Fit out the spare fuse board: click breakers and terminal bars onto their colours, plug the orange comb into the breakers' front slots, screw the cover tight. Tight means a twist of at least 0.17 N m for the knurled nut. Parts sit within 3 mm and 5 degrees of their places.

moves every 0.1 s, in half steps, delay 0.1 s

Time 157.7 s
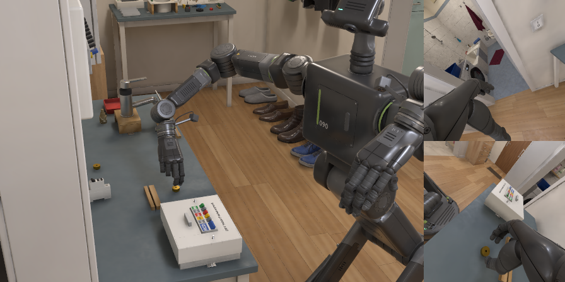C526 R473732650500600500528500404037t515521625i524573626m507573625r490540566l479539559e514653720 L574630469500600500585500552096t515512623i521394624m504394625r487393622l472396602e647638487

R500534500
R500524500e492502491
R500514500
hold
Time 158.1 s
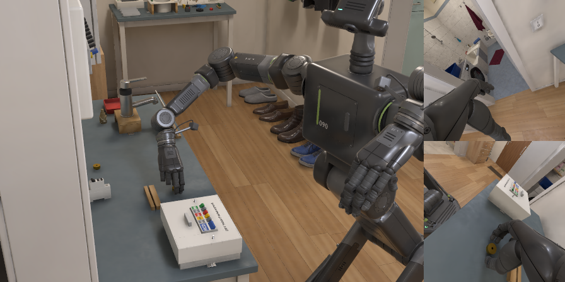C526 R473738651500600500528500404037t515521625i524573626m507573625r490540566l479539559e512654719 L574630469500600500585500552096t515512623i521394624m504394625r487393622l472396602e648638487

hold
Rt500503500i500496500m500497500
Rt500505500i500493500m500495500
Rt500505500m500495500
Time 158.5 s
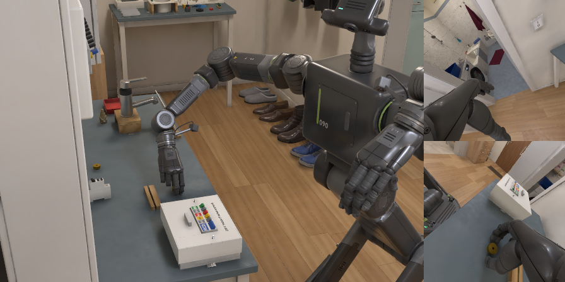C526 R473738650500600500528500404036t515522625i524572626m507572625r490540566l479539559e512655719 L574631469500600500585500552096t515512623i521394624m504394625r487393622l472396602e648638487

Rt500505500i500493500m500495500
Rt500505500m500495500
Rt500501500m500499500
Rt500507498i499495498m500496498
